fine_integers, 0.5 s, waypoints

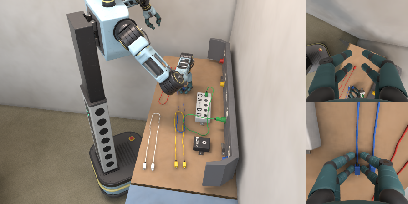R 404 -182 15, 0 0 -100, -88 47 0, 10, tips 19 -12 131, 19 14 131, -19 15 131, -19 -14 131. L 422 257 249, 41 1 -91, 90 -17 40, 22, tips 19 19 131, 19 -19 131, -19 -19 131, -19 19 131. Base. Camera -302 -1285 1062, 31 68 -66, 91 -42 -2
40426,-18182,1514,-16155,26940,45,1015,1881,-1209,13101,1857,1426,13067,-1857,1472,13106,-1857,-1357,13131,42154,25716,24876,21659,18322,4709,2175,1857,1937,13090,1857,-1858,13126,-1857,-1858,13126,-1857,1859,13126,0,0,0

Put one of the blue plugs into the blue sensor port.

40445,-18064,1397,-16165,26948,69,0,1882,-273,13105,1857,705,13082,-1857,1572,13106,-1857,-1257,13131,42168,25720,24873,21654,18318,4713,2211,1857,1930,13031,1857,-1885,13134,-1857,-1885,13134,-1857,1887,13135,-5,3,0
